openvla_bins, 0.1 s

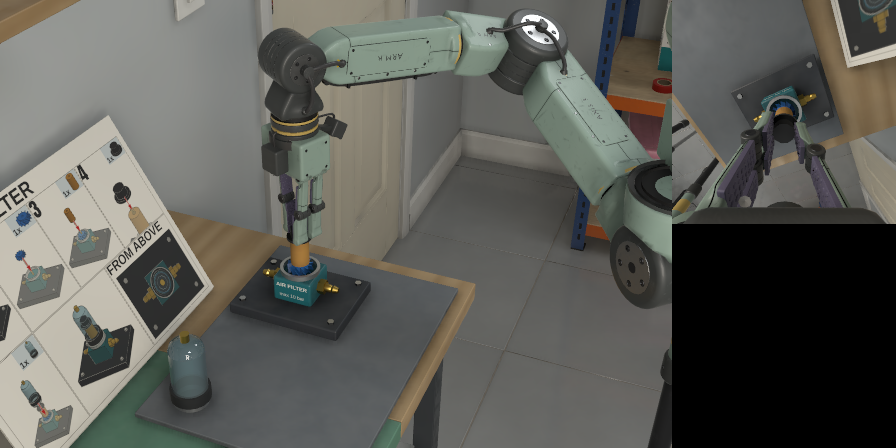R -52 -1 1379, 1 84 54, -67 -39 63, 23. Base. Camera 890, -1 -84 -54

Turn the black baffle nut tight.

128 128 128 128 110 117 70 128 128 128
